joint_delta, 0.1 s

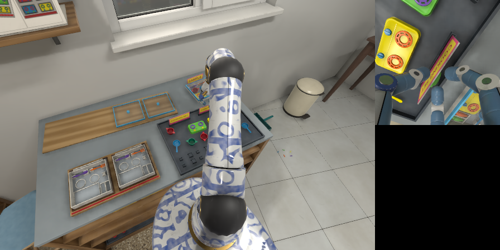R joints 31 56 1 68 -1 56 -29, 573 -292 82, 1 0 -100, 100 -2 1, 24, tips 0 -20 147, 17 10 146, -17 10 147. Torso joints 514. Base. Camera 7 118 781, 55 -27 -79, -44 -90 0

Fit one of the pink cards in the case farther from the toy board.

R500503500500500497500501t500500500i500500500m500500500
